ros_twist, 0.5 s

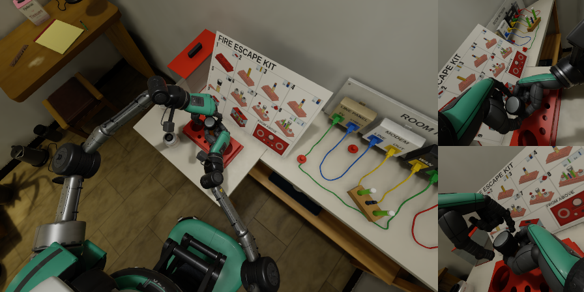R 634 122 88, 49 82 -28, 86 -51 1, 3, tips 18 34 122, 19 56 123, 6 47 62, -10 43 56, -22 42 51. L 627 113 134, 0 1 -100, -52 85 1, 33, tips 15 -14 124, 15 -80 125, 7 -44 68, -10 -40 61, -22 -40 55. Base. Camera 401 -132 754, 24 26 -94, 44 -89 -13

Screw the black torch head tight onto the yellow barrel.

right_twist: {linear: {x: 0.000, y: 0.000, z: 0.000}, angular: {x: 0.00, y: 0.00, z: 0.00}}
right_gripper: {position: 0.000}
right_thumb: {thumb_x: 0.000, thumb_y: 0.000, thumb_z: 0.000}
right_index: {index_x: 0.000, index_y: 0.000, index_z: 0.000}
right_middle: {middle_x: 0.000, middle_y: 0.000, middle_z: 0.000}
right_ring: {ring_x: 0.000, ring_y: 0.000, ring_z: 0.000}
right_little: {little_x: 0.000, little_y: 0.000, little_z: 0.000}
left_twist: {linear: {x: -0.001, y: -0.003, z: 0.001}, angular: {x: 0.00, y: 0.00, z: 1.81}}
left_gripper: {position: 0.033}
left_thumb: {thumb_x: 0.000, thumb_y: 0.000, thumb_z: 0.000}
left_index: {index_x: 0.000, index_y: 0.000, index_z: 0.000}
left_middle: {middle_x: -0.002, middle_y: 0.002, middle_z: 0.011}
left_ring: {ring_x: 0.000, ring_y: 0.000, ring_z: 0.004}
left_little: {little_x: 0.000, little_y: 0.002, little_z: 0.005}
cmd_vel: {linear: {x: 0.000, y: 0.000}, angular: {z: 0.000}}
